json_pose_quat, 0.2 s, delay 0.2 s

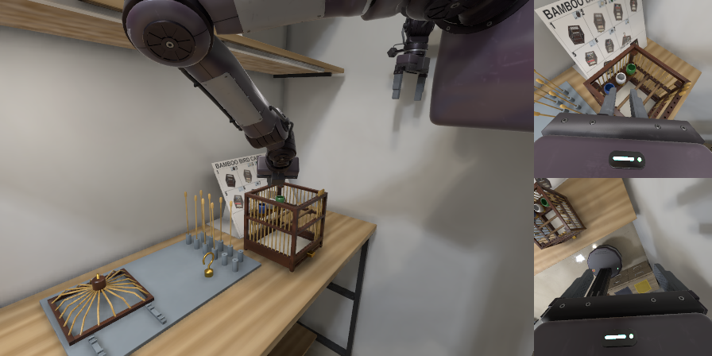R 439 -313 528, 0 0 -100, 0 -100 0, 110. L 535 126 259, 66 -37 -66, -49 -87 0, 24. Base. Camera -112 544 487, 83 -50 -27, -51 -86 4
{"right": {"position": [0.439, -0.313, 0.528], "rotation": [0.001, -1.000, 0.000, 0.001], "gripper": 0.110}, "left": {"position": [0.535, 0.126, 0.259], "rotation": [0.107, 0.880, -0.231, 0.400], "gripper": 0.024}, "base": [0.000, 0.000, 0.000]}

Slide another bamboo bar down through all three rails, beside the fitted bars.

{"right": {"position": [0.439, -0.312, 0.528]}, "left": {"position": [0.569, 0.213, 0.262], "rotation": [0.066, 0.900, -0.141, 0.407]}}
